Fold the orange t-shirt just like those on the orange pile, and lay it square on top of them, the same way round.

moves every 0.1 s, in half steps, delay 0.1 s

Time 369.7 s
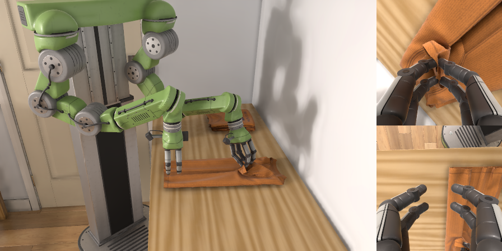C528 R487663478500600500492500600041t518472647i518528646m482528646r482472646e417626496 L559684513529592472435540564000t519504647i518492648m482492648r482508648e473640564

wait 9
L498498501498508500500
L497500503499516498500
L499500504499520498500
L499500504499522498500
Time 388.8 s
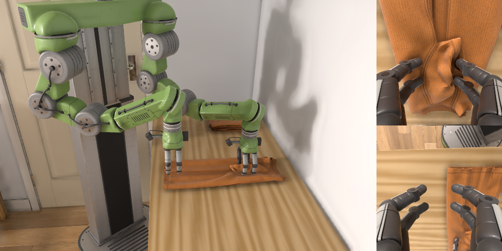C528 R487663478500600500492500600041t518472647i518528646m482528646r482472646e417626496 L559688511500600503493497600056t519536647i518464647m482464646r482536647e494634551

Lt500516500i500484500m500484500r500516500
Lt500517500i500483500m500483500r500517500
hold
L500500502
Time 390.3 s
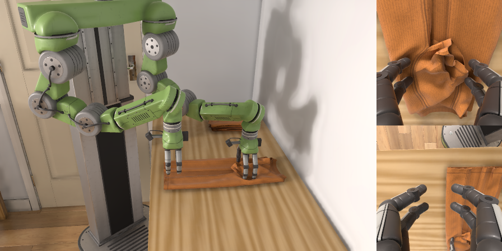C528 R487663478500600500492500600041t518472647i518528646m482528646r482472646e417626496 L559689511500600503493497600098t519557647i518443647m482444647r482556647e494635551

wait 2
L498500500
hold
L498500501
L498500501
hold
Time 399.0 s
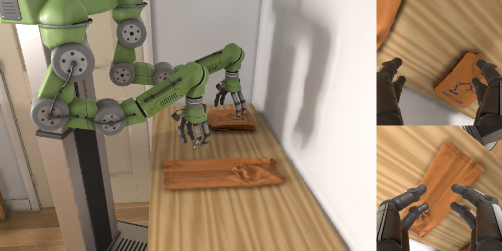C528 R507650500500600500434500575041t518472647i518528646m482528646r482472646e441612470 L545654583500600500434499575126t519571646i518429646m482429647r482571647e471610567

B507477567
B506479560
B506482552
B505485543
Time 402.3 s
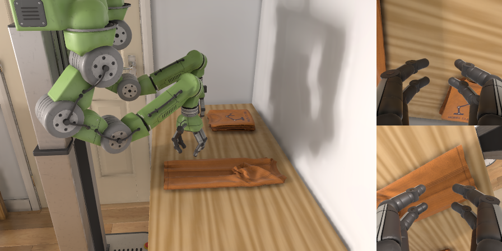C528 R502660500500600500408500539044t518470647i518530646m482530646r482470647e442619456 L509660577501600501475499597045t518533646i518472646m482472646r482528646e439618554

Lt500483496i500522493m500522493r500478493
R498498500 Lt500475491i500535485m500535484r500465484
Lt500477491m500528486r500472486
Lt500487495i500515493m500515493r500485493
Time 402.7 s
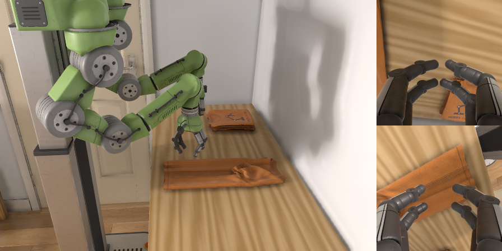C528 R502660500500600500408500539044t518470647i518530646m482530646r482470647e442619456 L510660577500600501476499597000t518510640i518499636m482495638r482505638e439618554

Lt500494498i500504499m500510496r500490496
Lt500495498m500509496r500491496
hold
R499494504500502500500 L501496504500494500500t500496498
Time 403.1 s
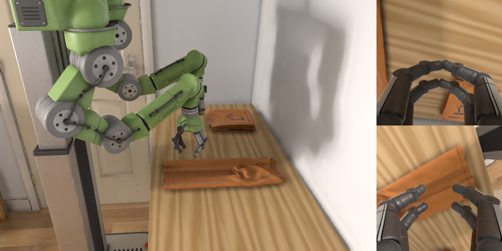C528 R502660500500600500408500539044t518470647i518530646m482530646r482470647e442619456 L510660577500600501476499597000t518510641i518499637m482494639r482506639e439618554

R502490509 L505494514500486500500i500504498m500509495r500491495
R502492507500502500500 L504494516500486500500m500508495r500492495
R501496502 L502498509
Lt500496497i500503498
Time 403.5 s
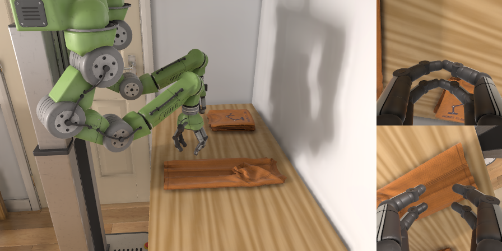C528 R502659501500600500408500540044t518470647i518530646m482530646r482470647e444618457 L511660580500600501468499595000t518510641i518499637m482494639r482506639e440617555

Lt500517506i500474510m500477508r500523508
Lt500522506i500469510m500472508r500528508
Li500472508
Lt500509501i500487502m500487502r500513502
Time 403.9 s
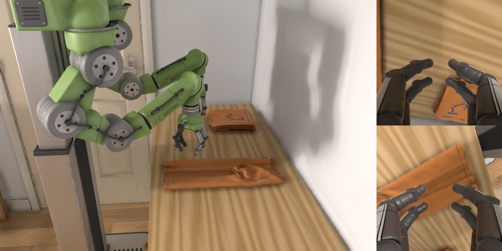C528 R502659501500600500408500540044t518470647i518530646m482530646r482470647e444618457 L511660580500600501468499595034t518526646i518476646m482475646r482525646e440617555

Lr500504500
R497500497 L503500495500502500500m500499500r500501500
R495502495 L509502490500506500500t500499500m500501500r500499500
R493504494500498500500 L512504486500510500500
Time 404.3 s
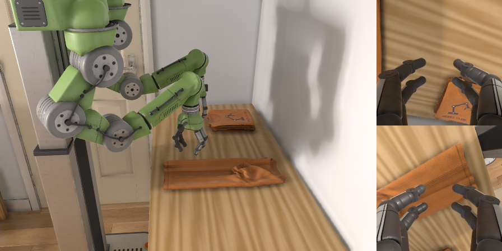C528 R502659501500600500408500540044t518470647i518530646m482530646r482470647e444618457 L511660579500600501469499595046t518531646i518469647m482468647r482532647e441617555

R493506494 L514504485500510500500
R494506492500496500500 L514506483498512500500i500501500m500501500r500499500
R492506492 L517506481499512498500m500501500
R492506492500496500500 L517506481500512500500m500502500r500499500
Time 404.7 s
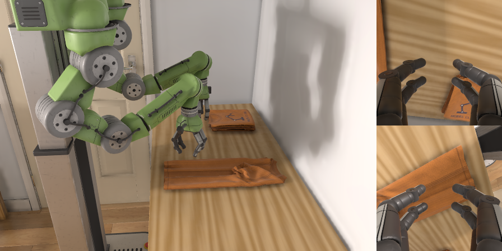C528 R501660500500600500407500538044t518470647i518530646m482530646r482470647e442619456 L515661576500600500477500597045t518530646i518469647m482469647r482531647e443618555

R492506492500496500500 L517506480500514500500r500499500
R492506490500496498500 L515506479500516500500m500501500
R490508489500496498500 L515506479500516498500
R488508489500496500500 L512506476500516500500
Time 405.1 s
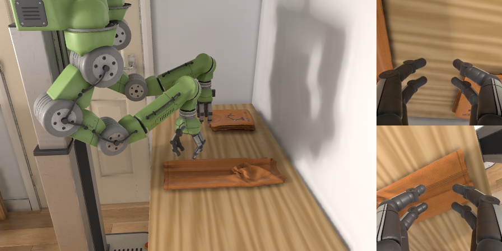C528 R500662498500600500406500535044t518470647i518530646m482530646r482470647e440620454 L519663572500600500488500599045t518530646i518470647m482470647r482531647e446619555

R490508489500496500500 L508506475498518500500
R491508487500494500500 L502508474498518500500
R491510487500494500500 L500508475500518498500
R488510489500494500500 L498508473500520498500
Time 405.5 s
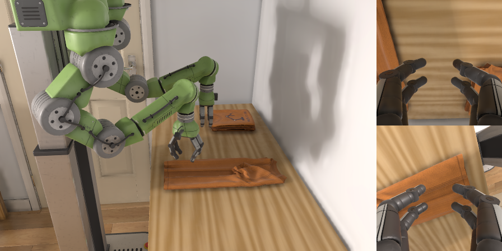C528 R498664496500600500405500532044t518470647i518530646m482530646r482470647e438621453 L521665567500600500501500600045t518530646i518470647m482470647r482530647e447620555

R488510489500494500500 L495508472500520500500
R489510487500494500500 L495506470500520500500
R488510489500494500500 L496508468500522500500
R490510489500494500500 L496508466498522500500
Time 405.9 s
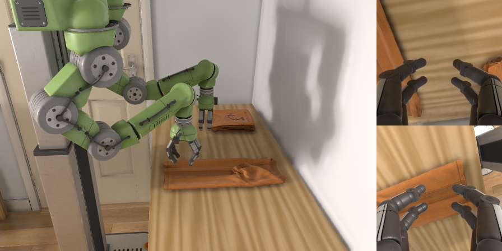C528 R496666493500600500404500527044t518470647i518530646m482530646r482470647e434622450 L520667560500600500518500598045t518530646i518470647m482470647r482530647e445622553

R490512491500492500500 L496508468498522500500
R490512491500492500500 L496508468500522500500
R490512491500494500500 L494508466500522500500
R489510493500494500500 L494508466500522500500
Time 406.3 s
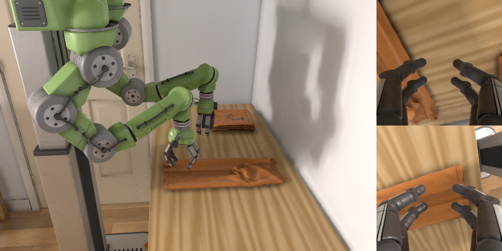C528 R494669491500600500402500522044t518470647i518530646m482530646r482470647e432622449 L519669553500600500534500594045t518530646i518470647m482470647r482530647e444623552

R489510495500492500500 L496508468500524500500
R490510498500492498500 L496508468500524500500
R492510498502492499500 L494508468498522500500
R492508498502494500500 L491508469498522500500
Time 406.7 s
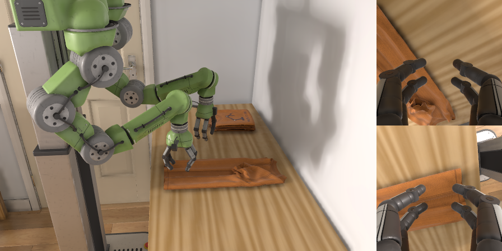C528 R493671491500600501401500516044t518470647i518530646m482530646r482470647e430623447 L519671546500600500549500587045t518530646i518470647m482470647r482530647e444624551

R490508498502494500500 L488508472500524500500
R490508498502492500500 L482508473500524500500
R492508500502492500500 L476508473500524500500
R492508500500494498500 L473508475500522500500
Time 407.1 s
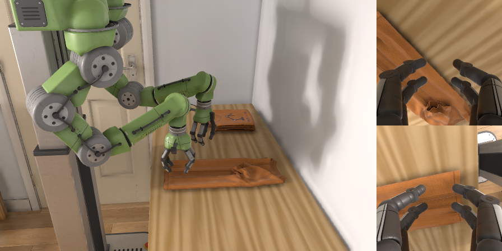C528 R491673490500600502401499511044t518470647i518530646m482530646r482470647e429624446 L515673540500600500564500577045t518530646i518470647m482470647r482530647e441626551

R492508498500494498500e495500495 L469508474500522500500e477514501
R492508498502492500500 L467508475498524500500
R492506498502492500500 L466510477498524500500
R494506501502494499500 L466510479500522500500
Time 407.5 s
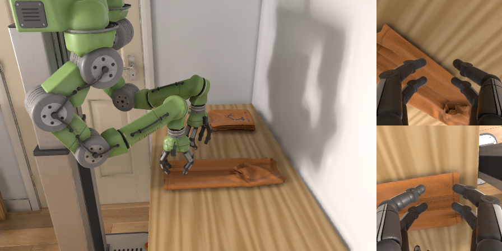C528 R490675490500600503400500507044t518470647i518530646m482530646r482470647e427624445 L510674535501600500575500567045t518530646i518470647m482470647r482530647e437628551

R494508501502494500500 L465510481500522502500
R494508501500494500500 L467508482500522502500
R494506499500492500500 L469510482500520500500
R494508499502492500500 L471510485498520500500
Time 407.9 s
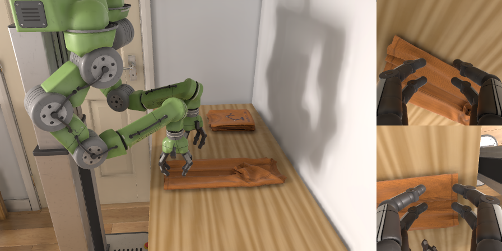C528 R489677490500600503400500502044t518470647i518530646m482530646r482470647e426624445 L503676531500600500584500554045t518530646i518470647m482470647r482530647e431629552

R496508499502494499500 L473510485498520500500
R496508501502494499500 L475510486498520500500
R496508499500494500500 L474512487498520500500
R496508499500494500500 L476510488498518500500
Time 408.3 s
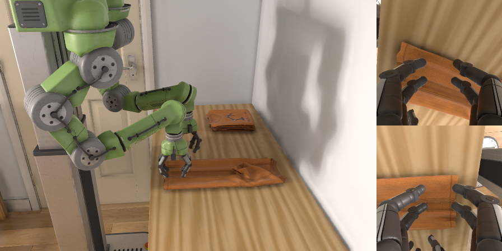C528 R488678490500600505400500497044t518470647i518530646m482530646r482470647e425625444 L497679528501600499591500541045t518530646i518470647m482470647r482530647e426630554

R496508499502496500500 L478510490498518500500
R496508501502496500500 L478510490496518499500
R498508500500496500500 L478510490496516501500
R500510502500496498500 L480510491498514501500
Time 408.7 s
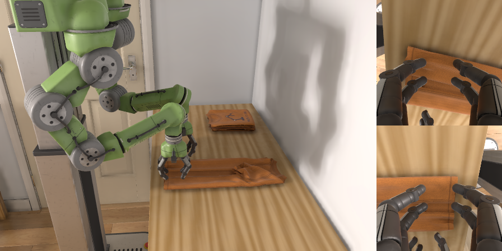C528 R487680490499600505400500493044t518470647i518530646m482530646r482470647e424625444 L493681526501600497596500528045t518530646i518470647m482470647r482530647e422631556

R500512502 L480510491498514500500
R499512504 L481510493498514500500
R499510504 L483508496498514500500
R499508504 L483508496500512500500
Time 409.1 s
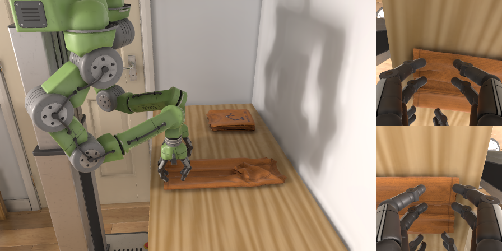C528 R487683491500600505400500492044t518470647i518530646m482530646r482470647e424627443 L488683524501600495599500517045t518530646i518470647m482470647r482530647e418632558

R498508501 L484508496500510500500
R500508502 L487506495498510500500
R500508502 L489506495498508500500
L492504498
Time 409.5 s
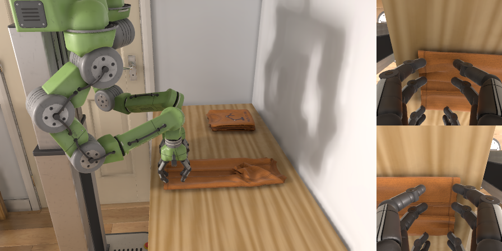C528 R487685491500600505400501492044t518470647i518530646m482530646r482470647e425627443 L486685523501600495599500510045t518530646i518470647m482470647r482530647e417632559

L496500499500502500500
hold
L500500500
R500500500
R500506500500500502500 L498506501
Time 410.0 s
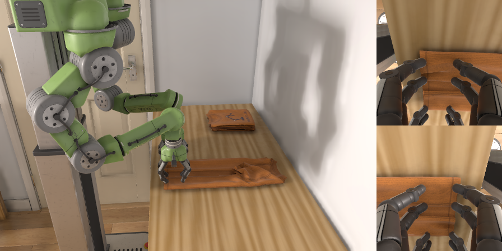C528 R487685491500600505400501492044t518470647i518530646m482530646r482470647e425627443 L485685523501600495600500509045t518530646i518470647m482470647r482530647e416632560

R498512500 L498512501
R496516501 L498516501
R496518501500498500500 L498518500
R498518500 L496516499
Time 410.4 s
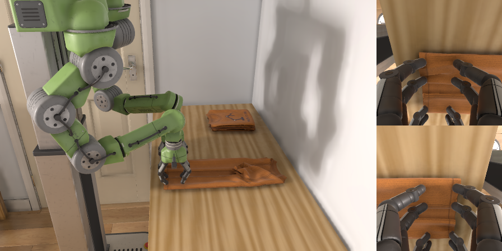C528 R487687491499600505400499492044t518470647i518530646m482530646r482470647e425628443 L485687523500600495600500509045t518530646i518470647m482470647r482530647e416633560

R498516500 L496510499500502500500
R498516500 L496506501
R496516499 L498506500
R498510500 L498508500
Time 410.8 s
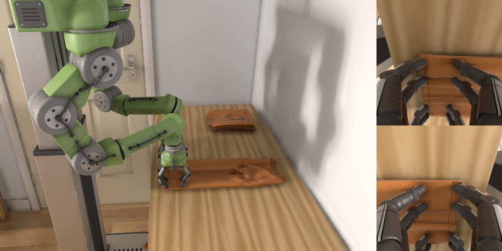C528 R487691491499600505400499491044t518470647i518530646m482530646r482470647e425629443 L484690523500600495600500508045t518530646i518470647m482470647r482530647e415633560

R496508499
Ri500500501m500500501
R498506500 L500504500
Rm500501501
